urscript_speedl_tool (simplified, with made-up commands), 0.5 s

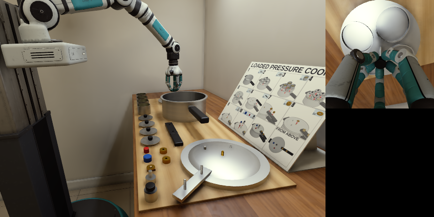R 63 236 1186, 0 100 0, -44 0 90, 19, tips 0 -16 147, 18 -6 147, 11 15 148, -10 14 147, -16 -5 148. Base. Camera 328, -1 30 96, 100 4 0

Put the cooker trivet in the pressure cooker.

speedl(in_tool([0.001, -0.002, -0.074, 0.00, 0.00, 0.00]), a=5)
rq_move(253)
set_thumb([0.000, 0.033, -0.020])
set_index([-0.052, 0.018, -0.032])
set_middle([-0.027, -0.038, -0.032])
set_ring([0.023, -0.033, -0.030])
set_little([0.040, 0.013, -0.032])
set_base([0.000, 0.000, 0.000])
